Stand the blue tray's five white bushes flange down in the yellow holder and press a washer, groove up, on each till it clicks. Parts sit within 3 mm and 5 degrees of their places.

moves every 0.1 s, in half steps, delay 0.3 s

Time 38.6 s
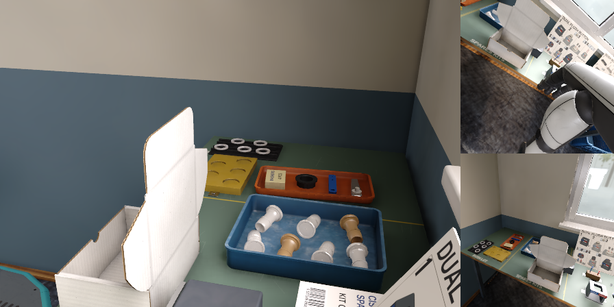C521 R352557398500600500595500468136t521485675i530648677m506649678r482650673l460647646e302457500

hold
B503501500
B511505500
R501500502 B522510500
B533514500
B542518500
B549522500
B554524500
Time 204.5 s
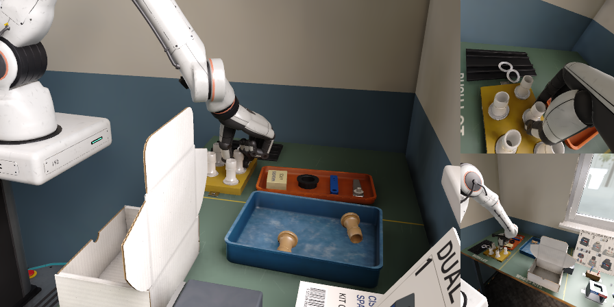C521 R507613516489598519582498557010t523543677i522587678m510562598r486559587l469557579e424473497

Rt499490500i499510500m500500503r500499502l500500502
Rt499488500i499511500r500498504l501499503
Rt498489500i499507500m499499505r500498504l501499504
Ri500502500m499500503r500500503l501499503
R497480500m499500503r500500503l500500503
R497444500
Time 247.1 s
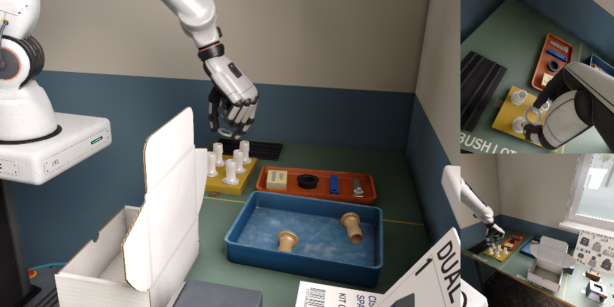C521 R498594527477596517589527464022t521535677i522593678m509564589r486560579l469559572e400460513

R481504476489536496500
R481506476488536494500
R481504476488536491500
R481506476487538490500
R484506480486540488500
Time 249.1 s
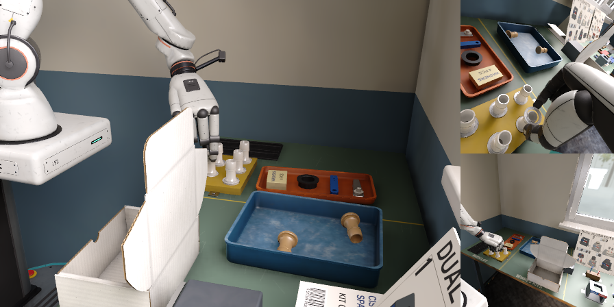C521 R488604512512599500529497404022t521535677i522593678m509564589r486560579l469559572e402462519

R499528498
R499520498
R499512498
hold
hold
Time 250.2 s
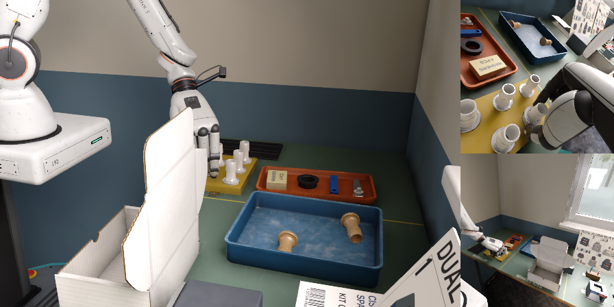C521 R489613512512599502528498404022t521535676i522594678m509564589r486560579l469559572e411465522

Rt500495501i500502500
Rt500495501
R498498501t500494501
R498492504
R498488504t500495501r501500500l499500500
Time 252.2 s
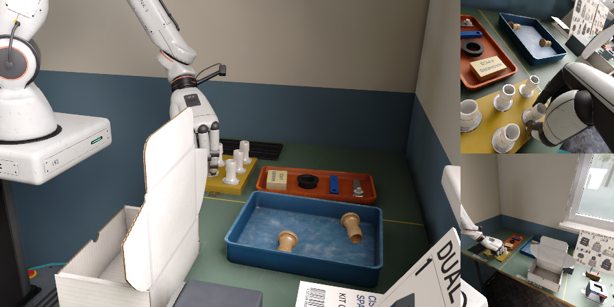C521 R489612513512599501528498404011t521543676i522589678m509562604r486557593l470556584e410465522

R497546500m500500496r500501496l501501497
R497550500
hold
R498544497
R498530497m500500499r500501499l500500499
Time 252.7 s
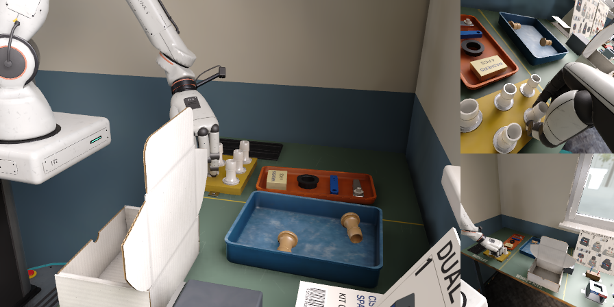C521 R489614513514599502528498404011t521544675i522589677m509562599r486557589l470556580e412465522

R496518498
R497506500498498501500
R497500500
hold
hold
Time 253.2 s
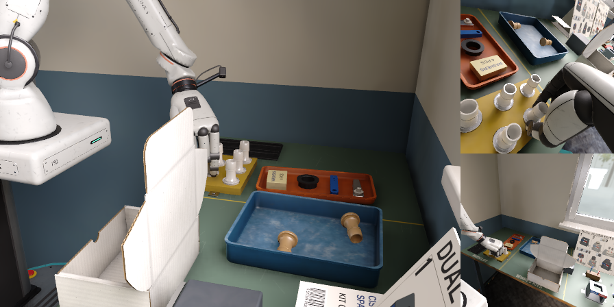C521 R489613513513599502528498404011t521543675i522588677m509562597r486558587l470557579e411466522

Rt500502500i500497500
Rt500501500i500499500
Rt500499500i500501500
Rt500498500i500502500
Rt500497500i500502500
Rt500497500i500503500
Rt500493500i499509500m500500501r500500501l500500501
Rt500485501i499516500m500500503r500500503l500500502
Rt500484501i499516500m500500503l500500502
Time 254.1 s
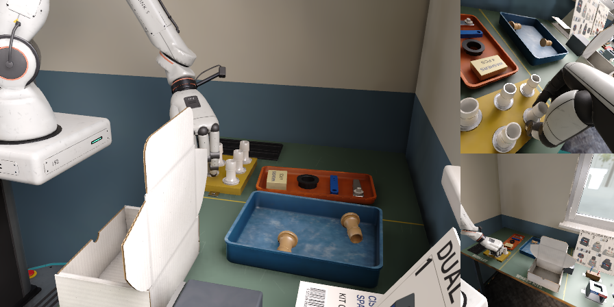C521 R489613513513599501528497404012t521543676i522589678m509562597r486559587l470557578e411465522

Rt500487501i500506500m500500503r499500503l500500502
Rt500491500m500500505r499500503l500500502
Rt500494500i500497500m500500505l500500502
R499494498r500499502l501500502
R499460498t500497501r500499502
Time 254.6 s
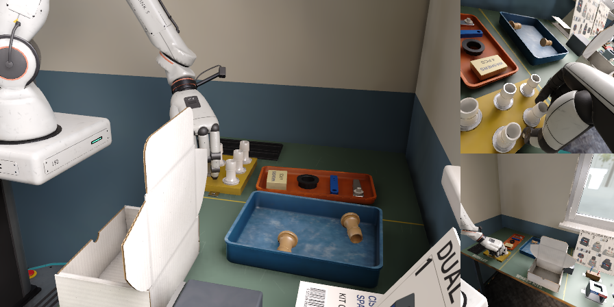C521 R489613513512599501529498404034t521529676i521606678m509562600r486559590l469557581e411465522

R497422502t500503500l501499501
R492410519498500501500t500506500l500499501
R489418541t500506500
R486434570498502501500
R481454583
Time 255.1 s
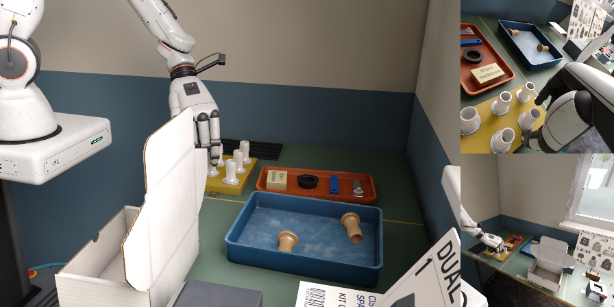C521 R488602514513599501528497404037t521525676i521603678m509562605r486557593l470556584e404462520

R483472579503498500500
R488484563
R494492535
hold
hold
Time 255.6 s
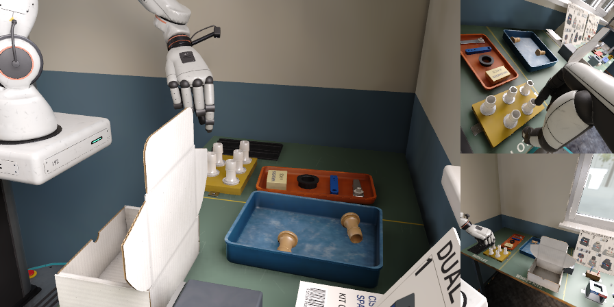C521 R485589532513599500528496404032t522529677i521603678m509562605r486557593l469556584e394460520

hold
hold
hold
hold
hold
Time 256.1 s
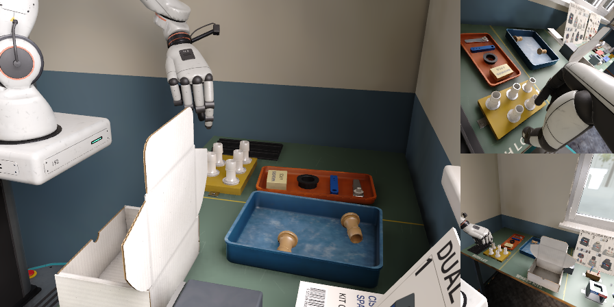C521 R484588535513599501529497404032t522530677i521603678m509562605r486557593l469556584e394460521

hold
hold
hold
hold
hold
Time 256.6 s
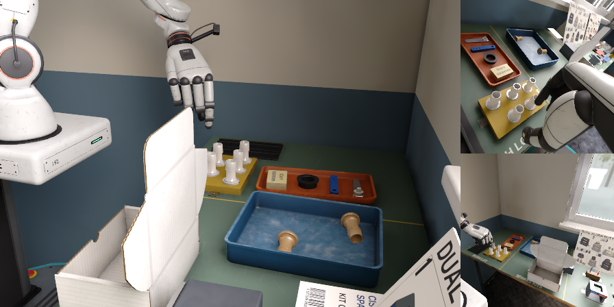C521 R484588535513599501529497404032t522530677i521603678m509562605r486557593l469556584e394460521

hold
hold
hold
hold
hold
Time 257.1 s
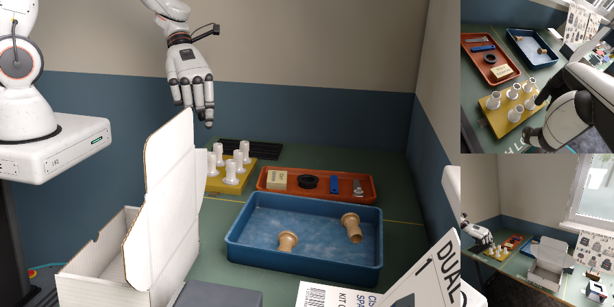C521 R484588535513599501529497404032t522530677i521603678m509562605r486557593l469556584e394460521

done
